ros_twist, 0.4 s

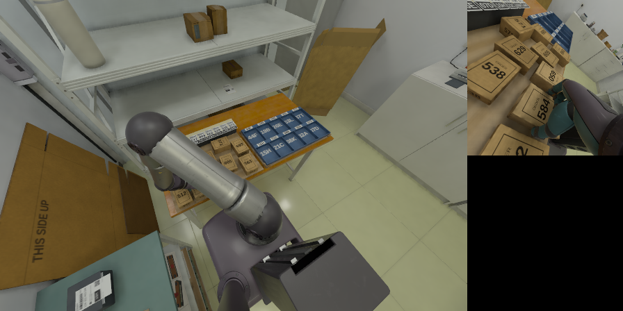R 397 132 815, 1 0 -100, 1 -100 0, 54, tips 15 1 125, 15 96 127, 6 45 62, -10 42 56, -22 41 51. Base. Camera 5 121 1619, 49 -27 -83, -47 -88 0

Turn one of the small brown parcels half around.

twist: {linear: {x: 0.019, y: 0.006, z: 0.127}, angular: {x: -0.01, y: 0.04, z: 0.00}}
gripper: {position: 0.072}
thumb: {thumb_x: 0.000, thumb_y: -0.035, thumb_z: -0.004}
index: {index_x: 0.000, index_y: 0.022, index_z: -0.005}
middle: {middle_x: 0.000, middle_y: 0.000, middle_z: 0.014}
ring: {ring_x: 0.001, ring_y: -0.001, ring_z: 0.009}
little: {little_x: 0.000, little_y: -0.004, little_z: 0.009}
cmd_vel: {linear: {x: 0.000, y: 0.000}, angular: {z: 0.000}}
